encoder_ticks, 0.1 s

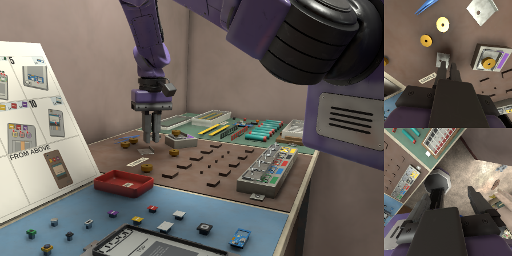R joints 151 68 69 122 1 -139 109, 338 -257 308, 0 0 -100, 0 -100 0, 94. L joints 125 31 33 90 -36 -69 46, 553 237 38, 0 0 -100, -12 -99 0, 13. Torso joints 687. Base. Camera -241 587 252, 84 -50 -21, -50 -86 3
3764,2818,2834,3434,2064,467,3294,94,3470,2397,2427,3072,1641,1266,2566,13,687,0,0,2048

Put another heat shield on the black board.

3763,2818,2834,3434,2064,467,3294,94,3461,2393,2425,3071,1632,1281,2563,13,687,0,0,2048
